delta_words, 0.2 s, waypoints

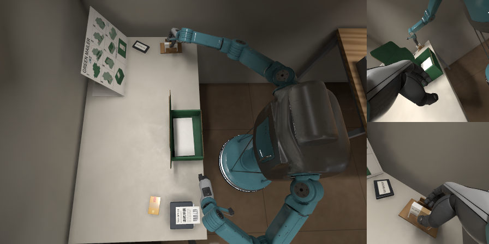R -46 1129 893, -34 94 -3, -9 0 100, 35, tips 15 22 124, 21 72 125, 4 73 125. L 128 1090 48, -3 99 16, 20 16 -97, 33, tips 15 -22 124, 21 -71 126, 4 -71 125. Base. Camera 1218, 3 95 32, 100 -3 0

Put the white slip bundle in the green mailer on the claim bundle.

R down 16 near 1 tipaway 0 close 8t500503500i500495500m500496500 L right 0 close 1t500500500i500500500m500500499 B500500500
